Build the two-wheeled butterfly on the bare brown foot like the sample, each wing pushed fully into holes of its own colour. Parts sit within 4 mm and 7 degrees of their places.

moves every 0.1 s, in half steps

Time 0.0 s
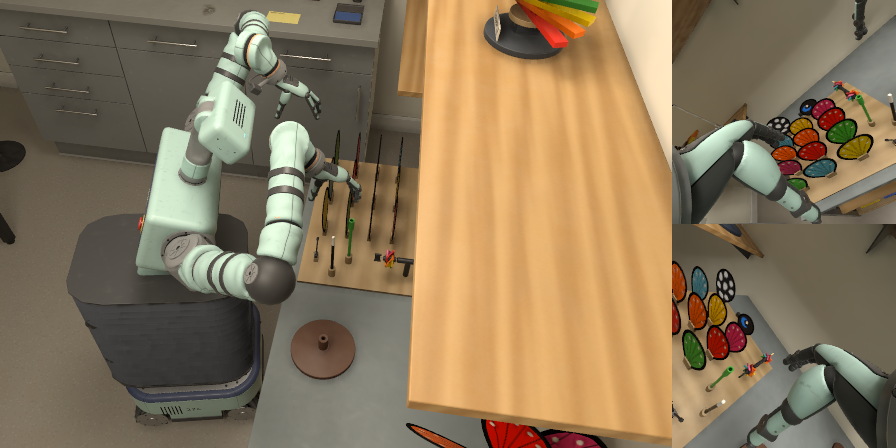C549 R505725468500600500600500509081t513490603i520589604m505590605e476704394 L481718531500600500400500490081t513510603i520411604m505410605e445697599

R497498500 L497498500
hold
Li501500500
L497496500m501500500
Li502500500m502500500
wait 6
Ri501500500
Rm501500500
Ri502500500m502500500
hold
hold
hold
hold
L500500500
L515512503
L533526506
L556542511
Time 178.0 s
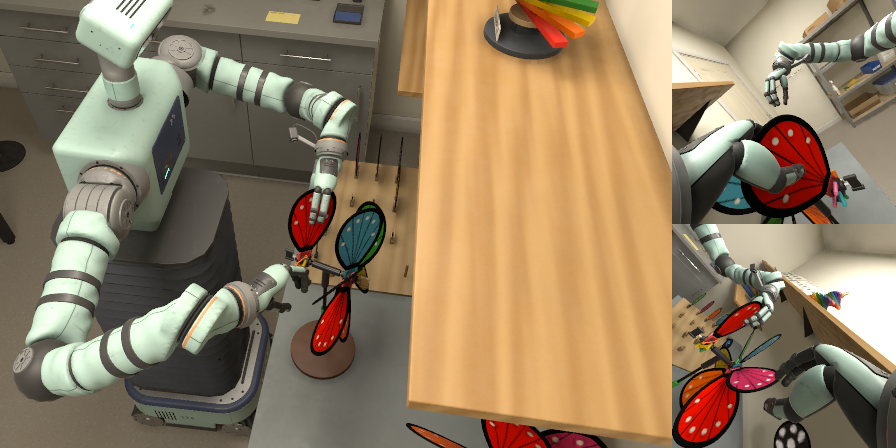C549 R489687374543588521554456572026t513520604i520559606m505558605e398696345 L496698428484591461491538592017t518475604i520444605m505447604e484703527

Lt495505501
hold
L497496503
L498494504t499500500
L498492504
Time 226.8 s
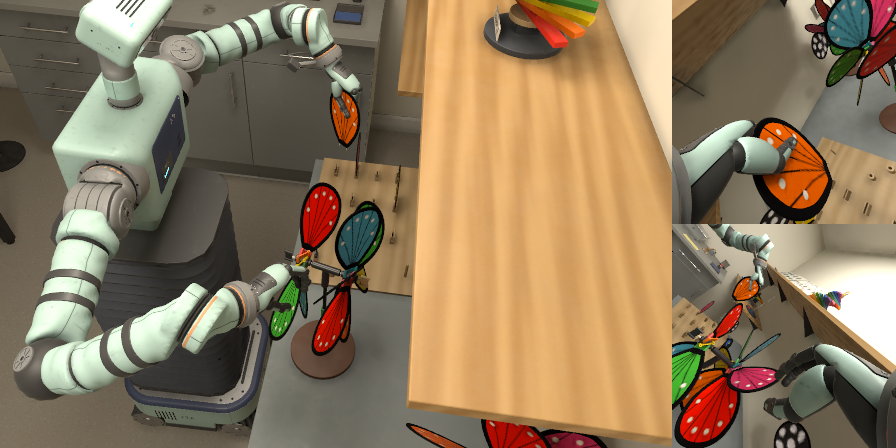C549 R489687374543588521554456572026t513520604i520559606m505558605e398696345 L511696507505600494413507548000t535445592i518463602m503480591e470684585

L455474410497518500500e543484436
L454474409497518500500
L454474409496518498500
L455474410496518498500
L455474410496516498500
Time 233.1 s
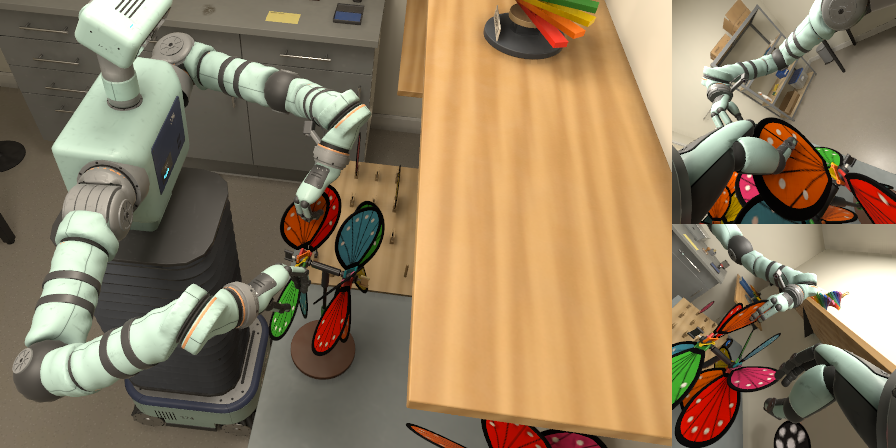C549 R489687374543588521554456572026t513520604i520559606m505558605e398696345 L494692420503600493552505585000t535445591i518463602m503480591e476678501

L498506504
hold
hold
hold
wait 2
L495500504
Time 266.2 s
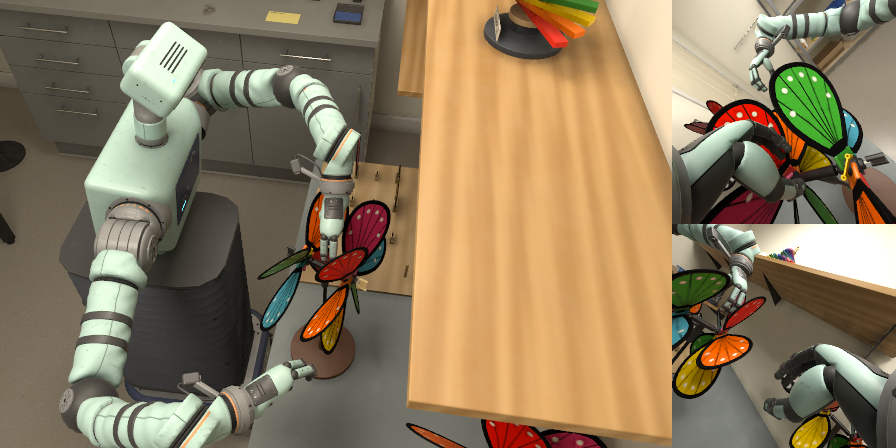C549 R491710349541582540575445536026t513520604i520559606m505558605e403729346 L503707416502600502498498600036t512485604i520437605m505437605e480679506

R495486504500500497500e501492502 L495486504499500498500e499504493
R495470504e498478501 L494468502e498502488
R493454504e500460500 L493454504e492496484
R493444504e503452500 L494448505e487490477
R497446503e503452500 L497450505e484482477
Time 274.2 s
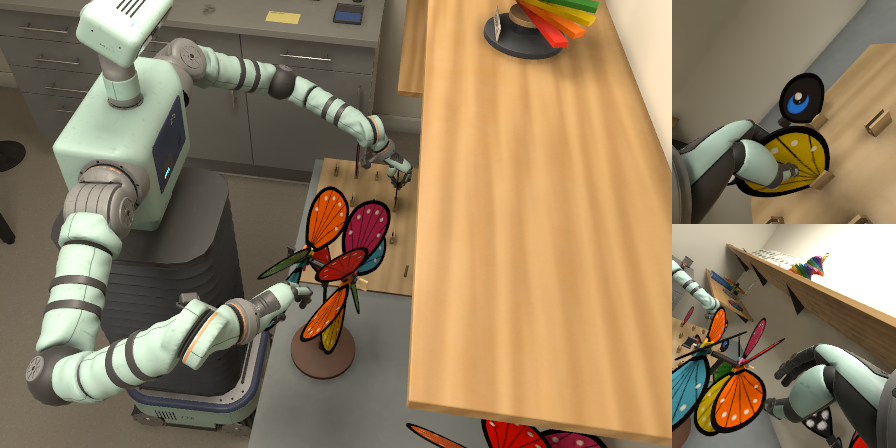C549 R488692372528590532575459552026t513520604i520559606m505558605e399703346 L552782536501600500401501512000t513467604i520458605m505458605e466725576

L498464501
L497448500
L497434503
L497416503
L498402501
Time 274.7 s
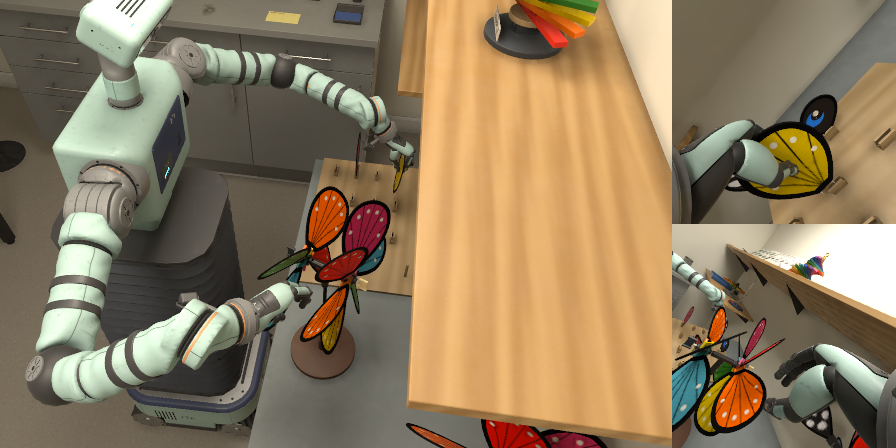C549 R487692372528590532575459552026t513520604i520559606m505558605e399703346 L552763536502600500401502512000t514466603i521457606m506457605e466719580

L498396501t509455459i489529480
L498394501
L497394500
L496396498
L491396492497502500500
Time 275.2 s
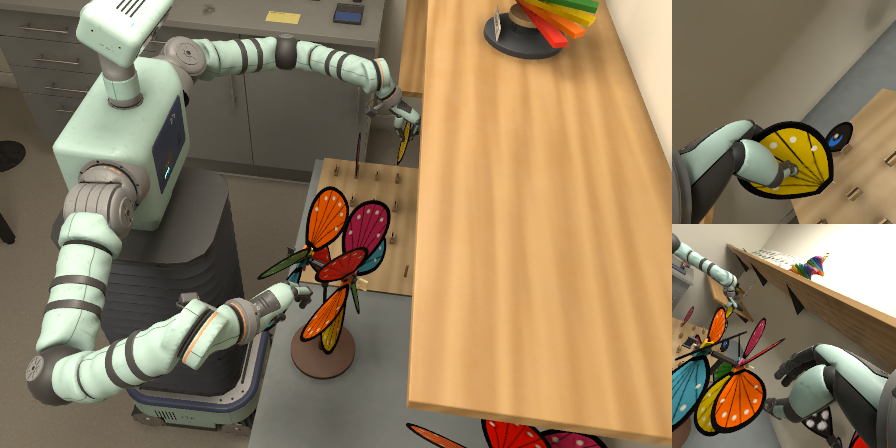C549 R488692372528590532575459552026t513520604i520559606m505558605e399703346 L552735535501600500401502513000t514466603i521457606m506457605e470706583

L485398484497504500500
L474404472497508500500
L465410461497510500500
L458422449496514501500
L451434440493516501500
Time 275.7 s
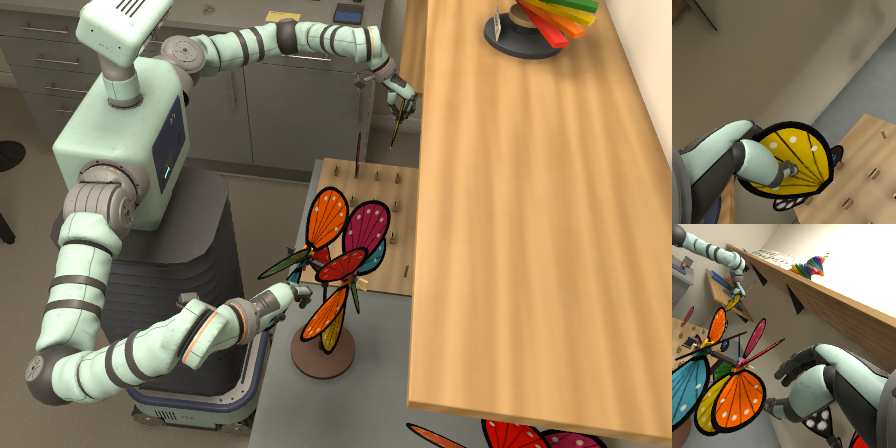C549 R487692372528590532575459552026t513520604i520559606m505558605e399703346 L543711524502600496403502522000t514466603i521457606m506457605e472694583

L444446435493518501500
L440458430493520501500
L439468426492520499500
L437472423492520499500
L437474423492520499500
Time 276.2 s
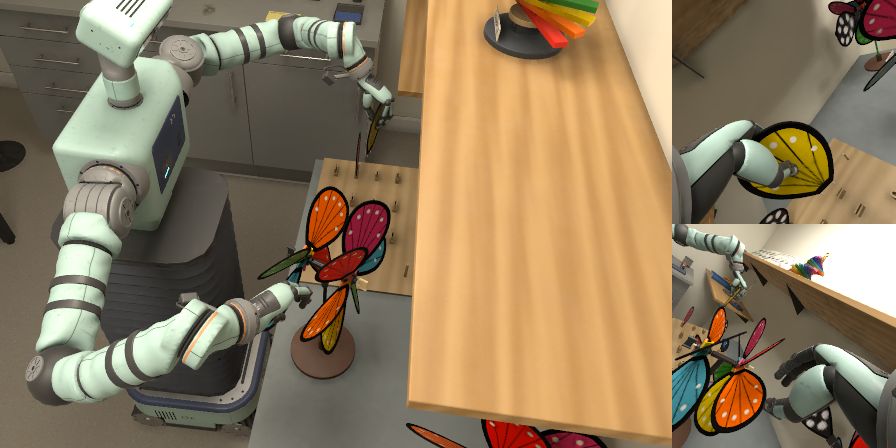C549 R487692372528590532575459552026t513520604i520559606m505558605e399703346 L527701503501599490408505539000t514466603i521457606m506457605e474689580

L437474423491520502500
L437474423491520502500
L438474424492522499500
L438474424492522499500
L438474424492520499500
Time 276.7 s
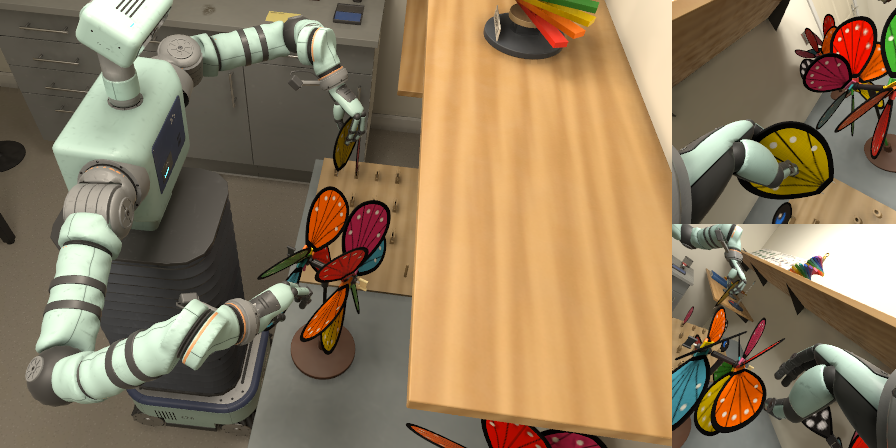C549 R487692372528590532575459552026t513520604i520559606m505558605e399703346 L510695481499598483418509556000t514466603i521457606m506457605e479685571

L436472425492520499500e521494449
L436472425493520501500e521496444
L438474424491520502500t508455460
L438474424490520500500
L438472427492520499500
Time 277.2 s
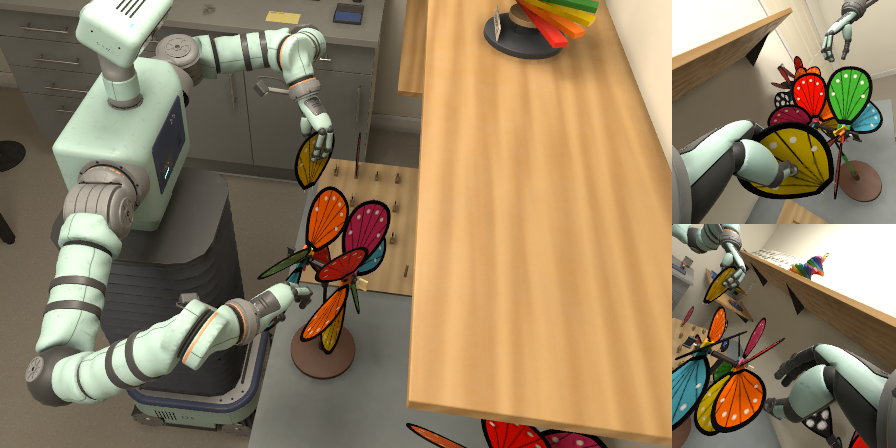C549 R488692372528590532575459552026t513520604i520559606m505558605e399703346 L493688459495597476430514570000t513466603i521457606m506457605e485681555

L438472427492520499500
L438474424492520499500
L441476425492520499500e505498424
L455480423492520499500
L476490427492520499500
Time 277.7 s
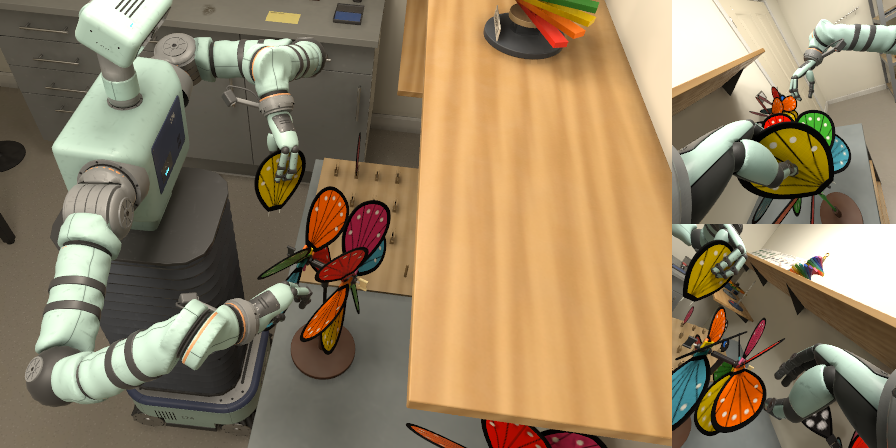C549 R487692372528590532575459552026t513520604i520559606m505558605e399703346 L478682437491595471445519581000t513466603i521457606m506457605e486678535

L511508444494514499500
L543520467494508499500
L559526483
L560526495
L550522498
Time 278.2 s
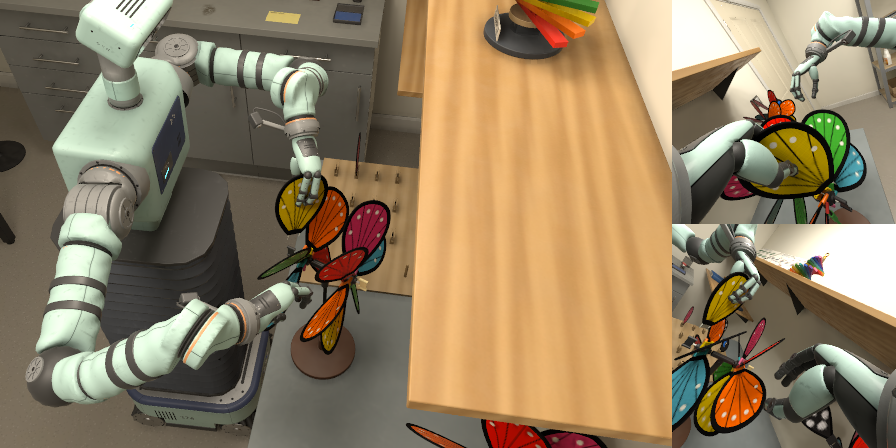C549 R488692372528591532575459552026t513520604i520559606m505558605e399703346 L491689429489594469449521584000t513466603i521457606m506457605e486687528

L537516498
R496496501 L517506499
L503500500
hold
hold
hold
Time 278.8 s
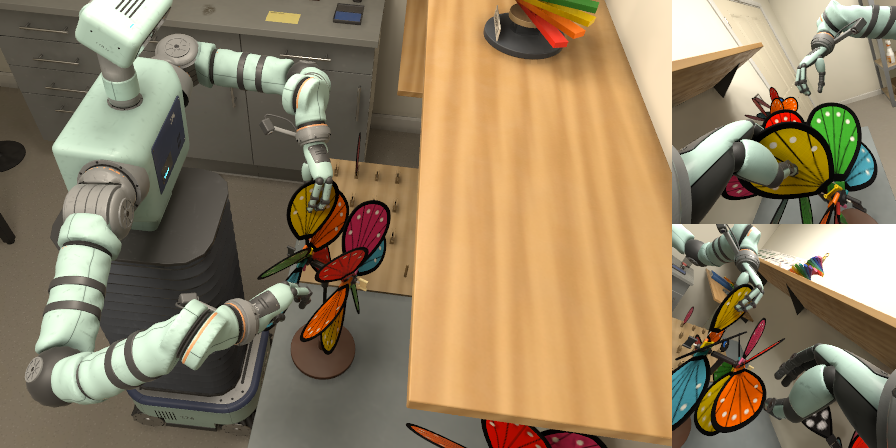C549 R487692372528590532575459552026t513520604i520559606m505558605e399703346 L495691428489594469449521583000t513466603i521457606m506457605e486689527

hold
L498496504
L497496505
hold
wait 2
L497500503499500498500
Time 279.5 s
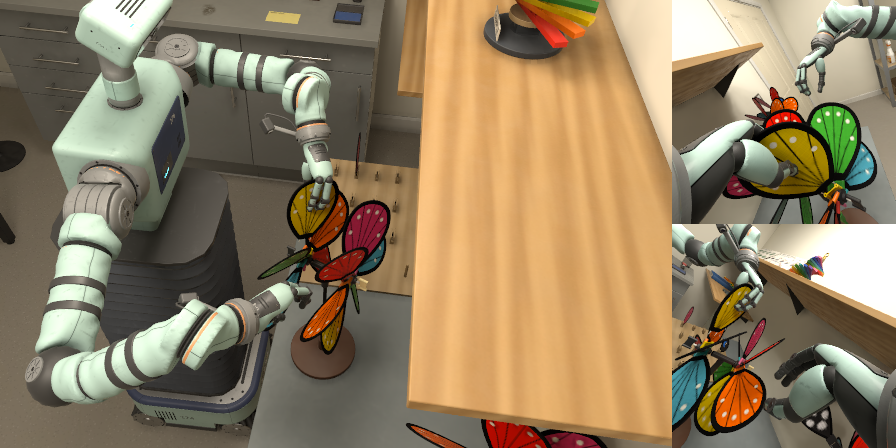C549 R487692372528590532575459552026t513520604i520559606m505558605e399703346 L495691429489594469449522583000t513466603i521457606m506457605e486689527

L498502501498500494500
L498500501498500494500
L497500503497498497500
L497504503497498497500
L496508501t508456461m496527478e498516494
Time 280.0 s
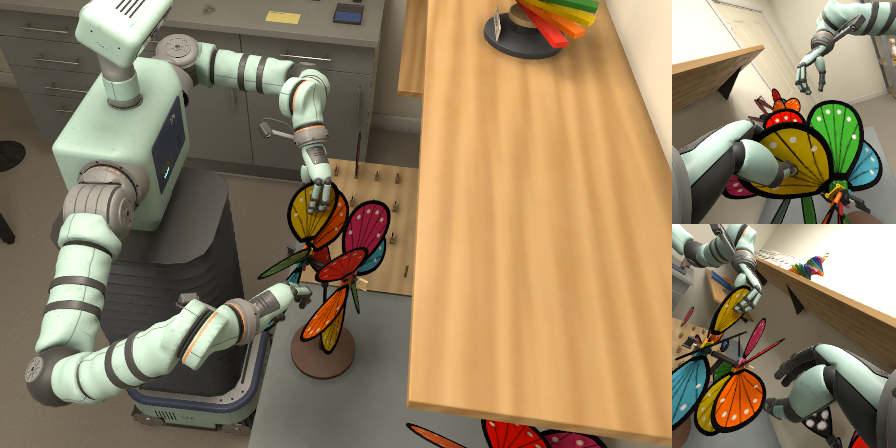C549 R487692372528590532575459552026t513520604i520559606m505558605e399703346 L495692428493594467449525582000t513466603i521457606m506457605e486691528

hold
L498500501
hold
hold
hold
L498498501500502500500
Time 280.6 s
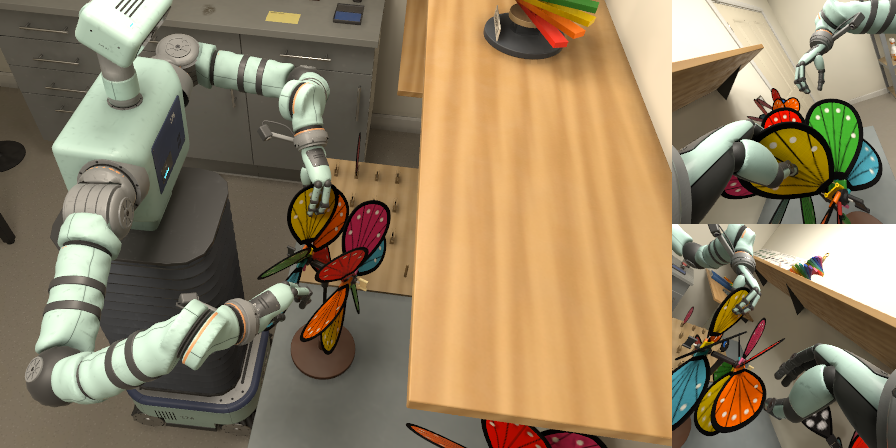C549 R487692372528590532575459552026t513520604i520559606m505558605e399703346 L495693428493594467450525583000t513466603i521458606m505457605e486692528

L498502501
L497506500502500499500
L497508500
L496510501500500500500
L496510501
